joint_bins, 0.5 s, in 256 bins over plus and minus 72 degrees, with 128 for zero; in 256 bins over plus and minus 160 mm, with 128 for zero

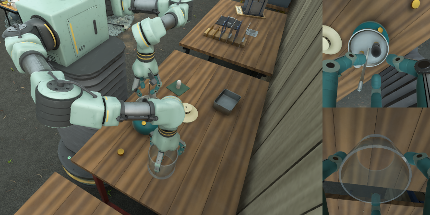R joints 99 30 -113 79 -105 87 -138, 582 -207 123, 0 0 -100, 93 -37 0, 103, tips 0 -61 147, 51 29 146, -52 29 146. L joints 99 7 -87 103 -118 113 -43, 409 -50 234, 0 0 -100, -21 -98 0, 39, tips 0 28 145, 24 -14 145, -23 -13 146. Torso joints 336. Base. Camera 707 -574 790, -26 63 -73, 88 46 7

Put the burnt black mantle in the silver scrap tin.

128 128 128 128 128 128 128 159 128 128 128 128 128 128 128 128 128 124 128 125 129 125 125 130 60 128 126 128 126 129 128 129 129 128 128 128 128 128
